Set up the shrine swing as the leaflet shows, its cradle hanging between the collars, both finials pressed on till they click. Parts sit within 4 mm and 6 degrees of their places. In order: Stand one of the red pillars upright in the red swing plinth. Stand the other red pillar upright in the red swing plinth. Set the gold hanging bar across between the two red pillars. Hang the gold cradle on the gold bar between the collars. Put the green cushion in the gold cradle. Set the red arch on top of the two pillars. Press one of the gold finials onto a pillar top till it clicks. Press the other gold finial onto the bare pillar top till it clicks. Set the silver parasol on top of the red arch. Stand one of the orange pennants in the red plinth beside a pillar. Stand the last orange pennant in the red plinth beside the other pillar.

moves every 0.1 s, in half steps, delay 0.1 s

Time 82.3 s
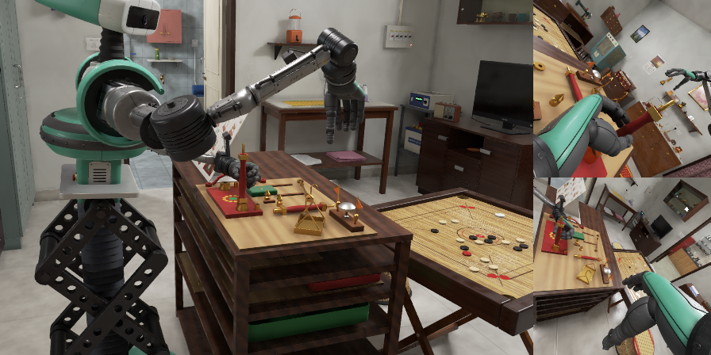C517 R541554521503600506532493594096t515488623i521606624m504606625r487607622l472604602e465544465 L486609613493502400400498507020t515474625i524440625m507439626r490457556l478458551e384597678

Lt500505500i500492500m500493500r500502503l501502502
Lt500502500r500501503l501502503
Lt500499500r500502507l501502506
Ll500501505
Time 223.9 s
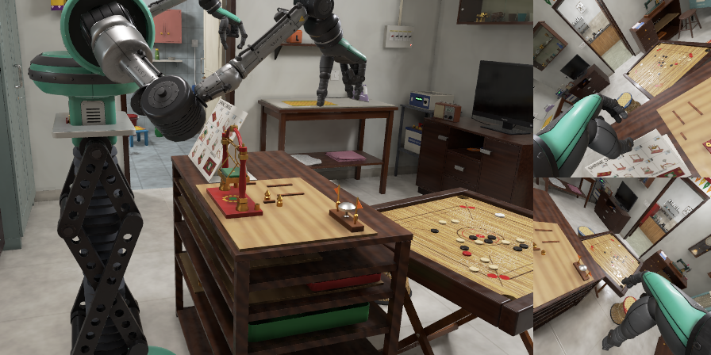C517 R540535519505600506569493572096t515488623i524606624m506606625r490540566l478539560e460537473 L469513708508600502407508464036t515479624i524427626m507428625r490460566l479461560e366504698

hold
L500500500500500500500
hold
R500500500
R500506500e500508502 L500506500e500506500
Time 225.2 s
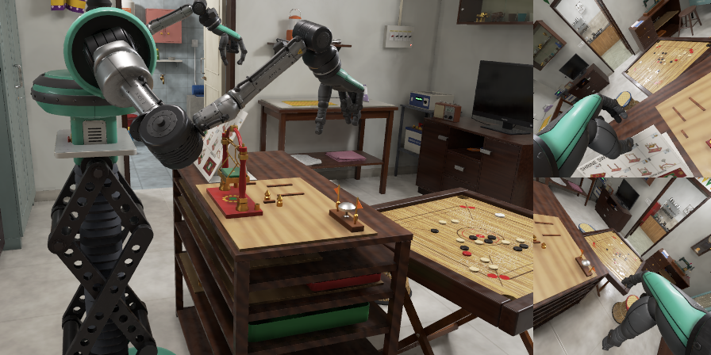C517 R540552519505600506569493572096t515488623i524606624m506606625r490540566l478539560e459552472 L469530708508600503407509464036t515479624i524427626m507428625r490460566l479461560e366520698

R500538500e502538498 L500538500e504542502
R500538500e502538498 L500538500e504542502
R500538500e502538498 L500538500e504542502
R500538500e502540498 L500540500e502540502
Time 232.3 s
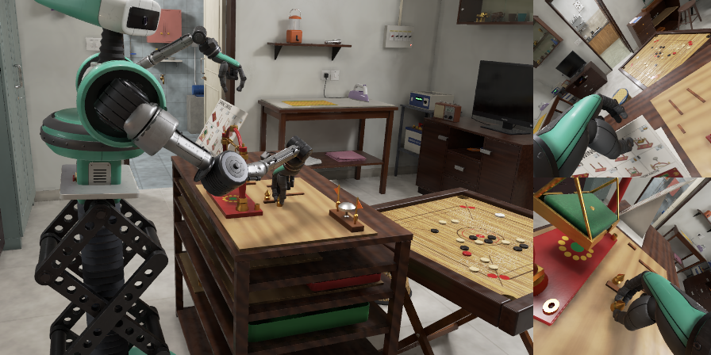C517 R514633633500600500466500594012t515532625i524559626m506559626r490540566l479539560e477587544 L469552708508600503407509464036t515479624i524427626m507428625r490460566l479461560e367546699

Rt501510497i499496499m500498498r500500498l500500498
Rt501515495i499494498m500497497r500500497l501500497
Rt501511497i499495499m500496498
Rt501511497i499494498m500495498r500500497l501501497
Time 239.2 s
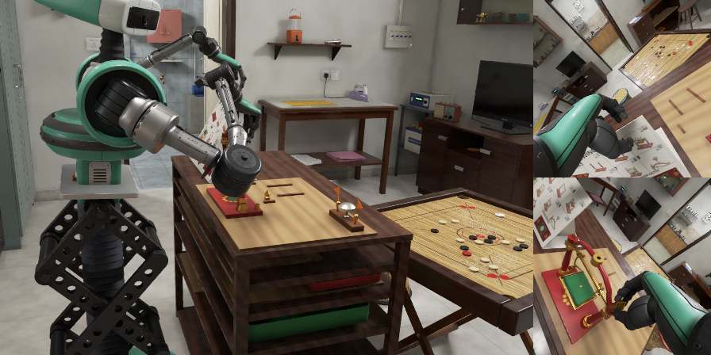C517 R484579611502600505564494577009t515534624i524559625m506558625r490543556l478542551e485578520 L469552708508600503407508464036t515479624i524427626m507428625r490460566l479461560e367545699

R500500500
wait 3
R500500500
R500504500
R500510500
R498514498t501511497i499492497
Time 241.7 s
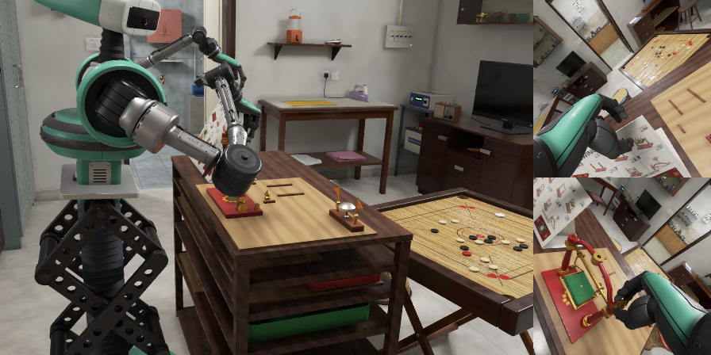C517 R484578611502600505564495577007t515536624i524558625m505559625r490543556l478542551e486578520 L469552708508600503407509464036t515479624i524427626m507428625r490460566l479461560e367545699

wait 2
R500500498
hold
R500502498
R500502500m500491496
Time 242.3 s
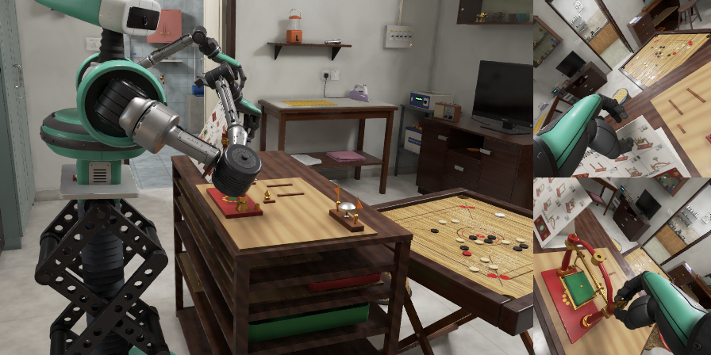C517 R484579611502600505564495577007t515536624i524558625m505559625r490543556l478542551e485578520 L469552708508600503407508464036t515479624i524427626m507428625r490460566l479461560e367545699

R498502500
R498502500t501511496i499495498m500493497
Rt500504499i500498499m500498499
Rt500499500i500501500m500501500
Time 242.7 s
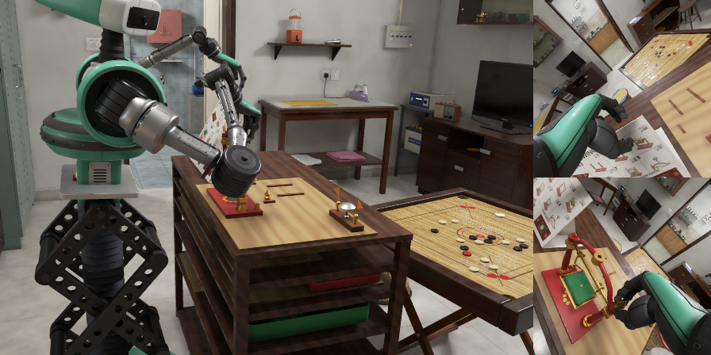C517 R484580611502600505564495577008t515536624i524558625m505559625r490543556l478542551e485579520 L469552708508600503407508464036t515479624i524427626m507428625r490460566l479461560e367545699

Rt500499500i500502500m500502500
Rt500498500i500502500m500502500
Rt500498500i500503500m500502500
Rt500495500i500506500m500506500r500499501l500499501
Rt501491500i499509500m500508500r500499502l501498503
Rr500498506l501498505
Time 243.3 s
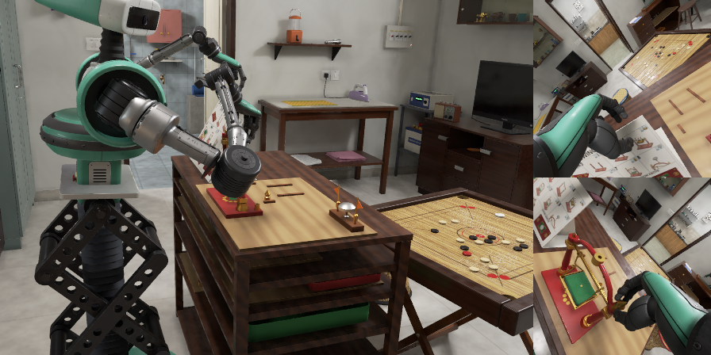C517 R484579611502600505564495577018t514531624i524563625m505564626r490543556l478541551e485579520 L469552708508600503407509464036t515479624i524427626m507428625r490460566l479461560e367545699

Rm501503500r500499504
Rr500499507
Rr500499505l500500502
Rr500499503
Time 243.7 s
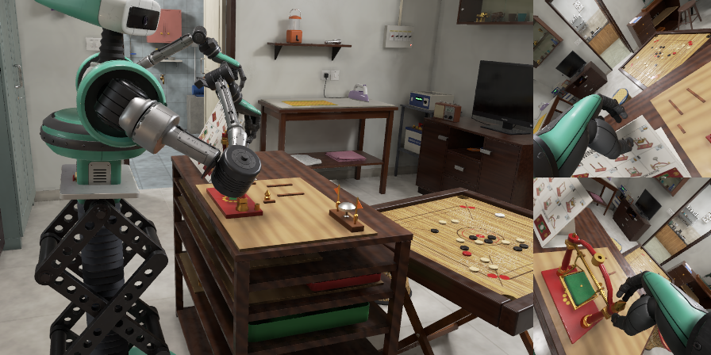C517 R484579611502600505564495577030t515524624i524569625m506569626r490541563l479539556e485579520 L469552708508600503407509464036t515479624i524427626m507428625r490460566l479461560e367545699

R500494498r500500502l500500502
R500488498l500500502
R500476500
R500468500l500500502
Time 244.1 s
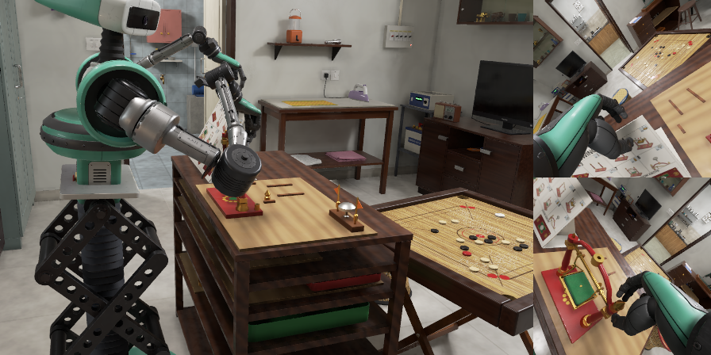C517 R484578610502600505564495577030t515524624i524569625m506569626r490540566l478539558e486578521 L469552708508600503407509464036t515479624i524427626m507428625r490460566l479461560e367545699

R500460500e516468508
R500460500e520454502
R500466500e518458496
R500476500e512470498
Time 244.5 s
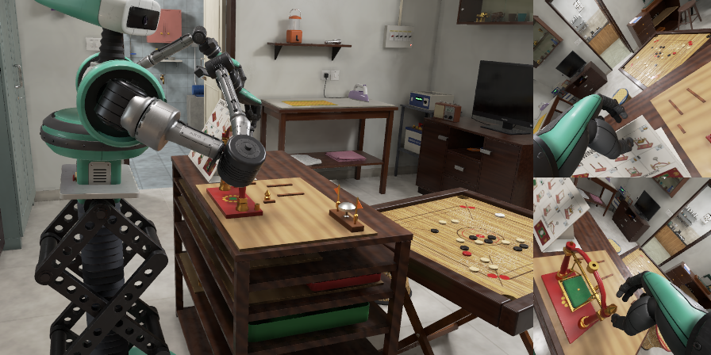C517 R484570611502600505564495577030t515524624i524569625m506569626r490540566l478539560e490570522 L469552708508600503407509464036t515479624i524427626m507428625r490460566l479461560e367545699

R500488500
R500496500
hold
hold
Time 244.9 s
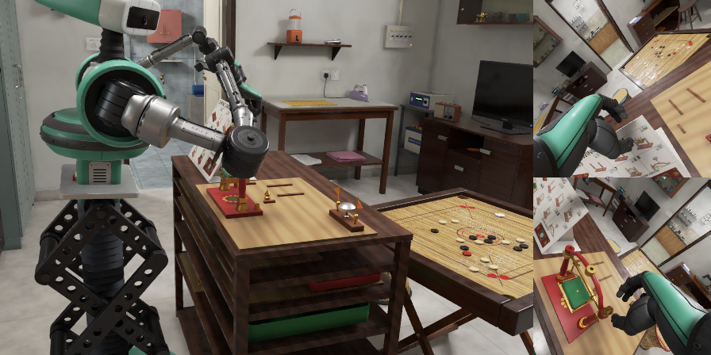C517 R484568611502600505564495577030t515524624i524569625m506569626r490540566l478539560e490568522 L469552708508600503407508464036t515479624i524427626m507428625r490460566l479461560e367545699

hold
R504502498500496500500t500499500i500501500m500501500
R510504498500492500500
R522506498500484500500
R530510500500476500500
R538514498500470500500
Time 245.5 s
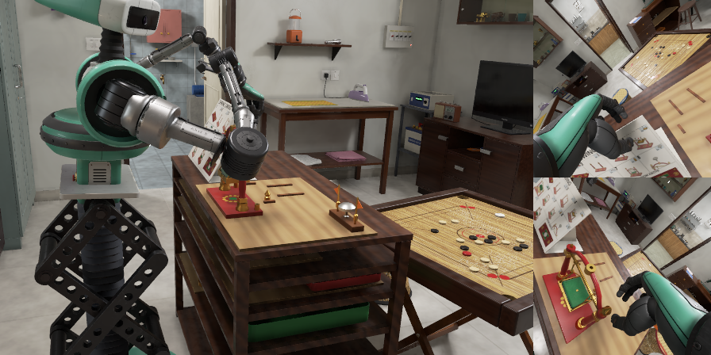C517 R487569610502600505557495582032t515523624i524570625m506570626r490540566l478539560e490569518 L468552708508600503407509464036t515479624i524427626m507428625r490460566l479461560e367545699

R544516498500468500500
R546516498500466500500
R544516500502464500500
R542526504502466500500
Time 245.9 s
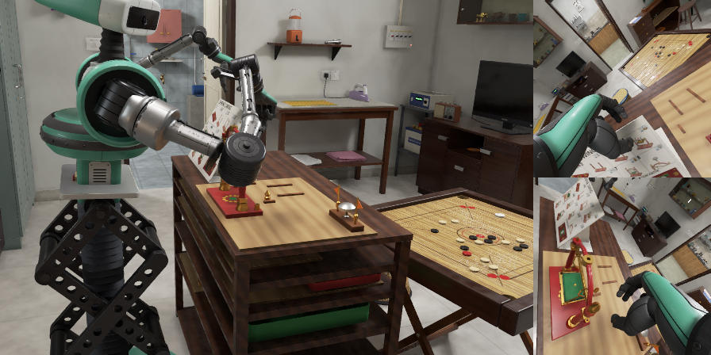C517 R496572610501600505535495594032t515523624i524570625m506570626r490540566l478539560e488571513 L469552708508600503407509464036t515479624i524427626m507428625r490460566l479461560e367545699

R540536512500466498500
R536548522498466498500
R532562532498466498500
R528574540498466498500
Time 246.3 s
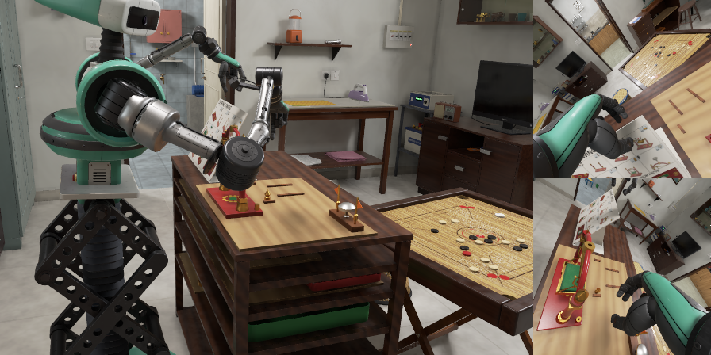C517 R504581614500600504510496599032t515523624i524570625m506570626r490540566l478539560e487574516 L469552708508600503407509464036t515479624i524427626m507428625r490460566l479461560e367545699

R526578544496466498500
R522578546496464498500
R516576548498464498500
R506572550500466498500
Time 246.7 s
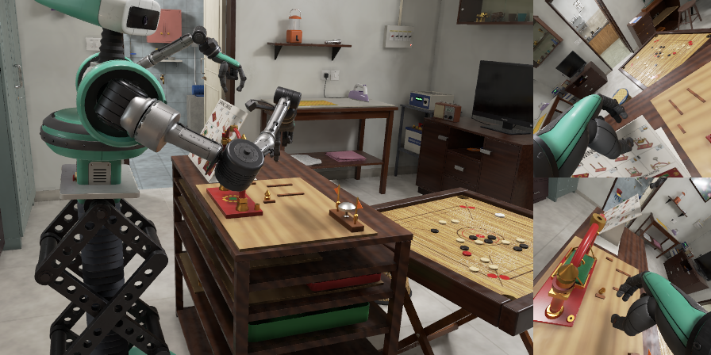C517 R510598623499600502483498599032t515523624i524570625m506570626r490540566l478539560e486577528 L469552708508600503407509464036t515479624i524427626m507428625r490460566l479461560e367545699

R494568552500466498500
R484562556500466498500
R476558558500466498500
R476552552500470498500
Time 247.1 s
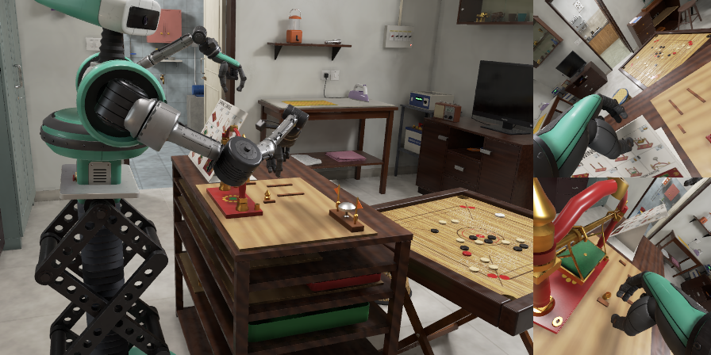C517 R508612635499600501459499591032t515523624i524570625m506570626r490540566l478539560e484577542 L469552708508600503407509464036t515479624i524427626m507428625r490460566l479461560e367545699

R478544544500474500500
R484530532500482500500
R490518520500488498500
R496508508
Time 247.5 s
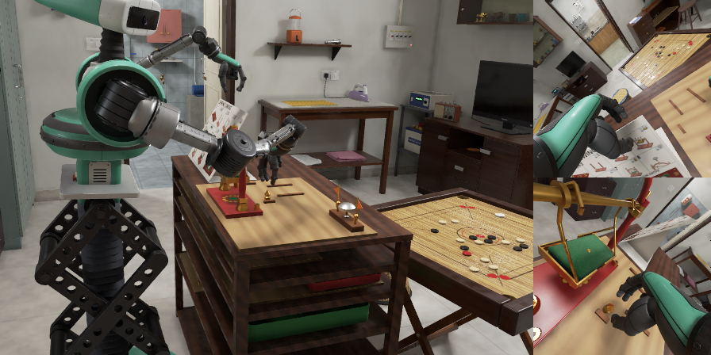C517 R504621644499600500444499583032t515523624i524570625m506570626r490540566l478539560e480575553 L469552708508600503407508464036t515479624i524427626m507428625r490460566l479461560e367545699

hold
hold
hold
hold
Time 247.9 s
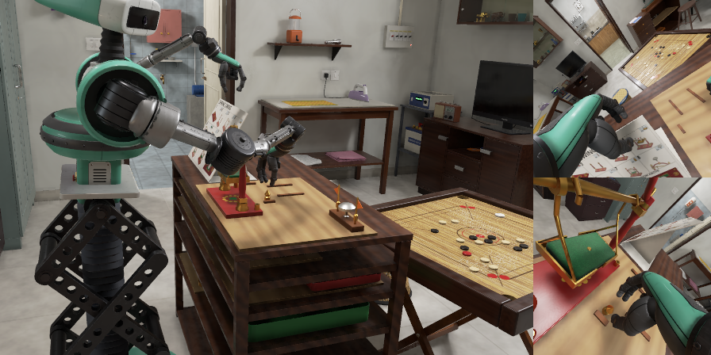C517 R503622644500600501442499582032t515523624i524570625m506570626r490540566l478539560e480575553 L469552708508600503407508464036t515479624i524427626m507428625r490460566l479461560e367545699

R500506500
R500512500
R500522500
R500530502
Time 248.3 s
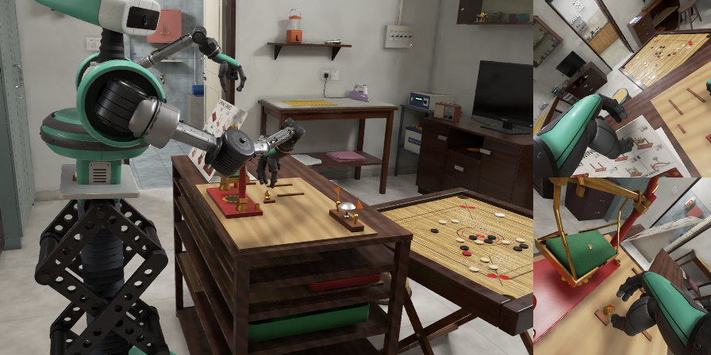C517 R503624644500600501443499582032t515523624i524570625m506570626r490540566l478539560e480576554 L469552708508600503407508464036t515479624i524427626m507428625r490460566l479461560e367545699

R500536502
R500534500
R500528500e498500502
R498522500e502496502
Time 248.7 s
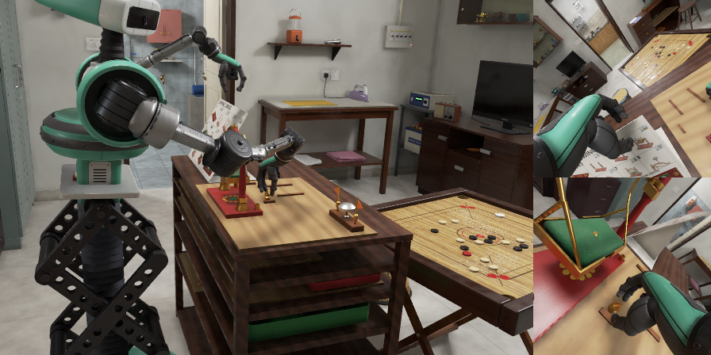C517 R503632645500600500443499582032t515523624i524570625m506570626r490540566l478539560e478577555 L469552708508600503407508464036t515479624i524427626m507428625r490460566l479461560e367545699

R500512500e502496500
R500506498e504498500
R502502500
hold
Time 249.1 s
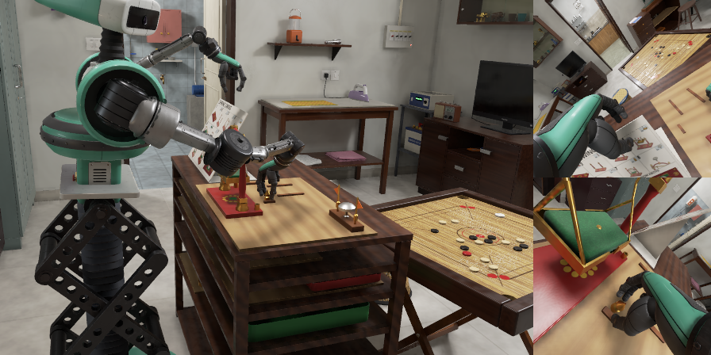C517 R503634645500600501443500582032t515523624i524570625m506570626r490540566l478539560e479577555 L469552708508600503407508464036t515479624i524427626m507428625r490460566l479461560e367545699

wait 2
Rt500505500i500495500m500494500
hold
Ri500495500m500494499
Rt500504500i500495500m500494499
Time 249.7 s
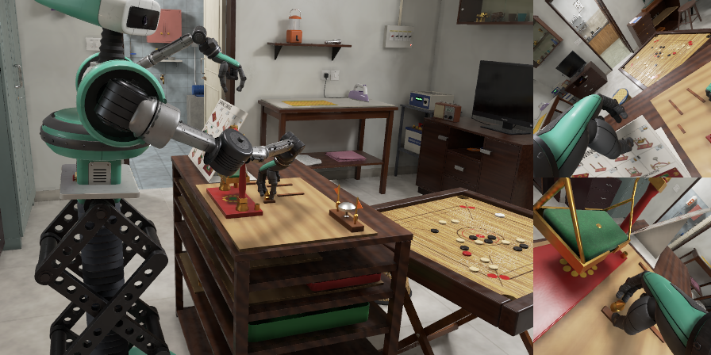C517 R503634645500600501443499582023t515527624i524566625m506565626r490540566l478539560e479576555 L469552708508600503407509464036t515479624i524427626m507428625r490460566l479461560e367545699

Rt500504500i500495500m500494500
Rt500504500i500495500
Rt500504500i500495500m500495500
Rt500504500i500495500m500494500
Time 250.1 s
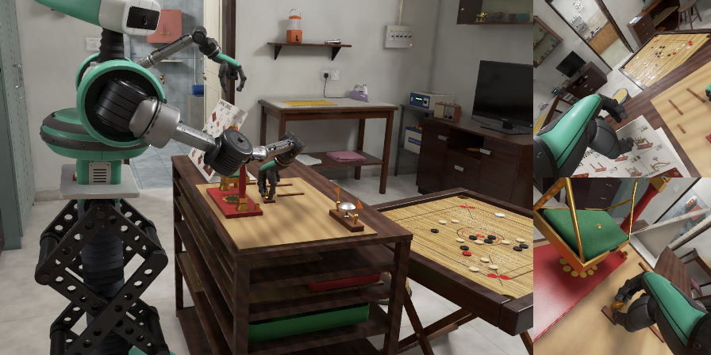C517 R503634645500600501443499582014t515531624i524561626m506559626r490540566l478539560e479576555 L469552708508600503407509464036t515479624i524427626m507428625r490460566l479461560e367545699

Rt500499500i500494500m500499500
Rt500505499i500498499m500498499l501500499
Rt501512496i499497498m499496497r500500497l501500498
Rt502517494i498496497m499494496l501500497
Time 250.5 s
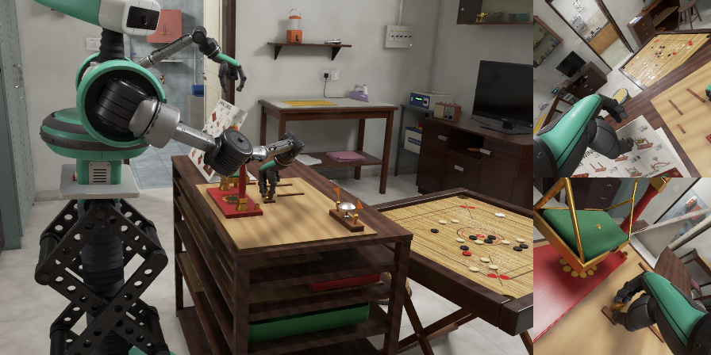C517 R503634645500600501443499582011t515531625i524557626m506557626r490540566l479539560e479576555 L469552708508600503407509464036t515479624i524427626m507428625r490460566l479461560e367545699

Rt501513496m500495497r500500497
Ri499493498m500494497r500500497l501500497
Rm500493497r500500497
Rr500500497l500500498
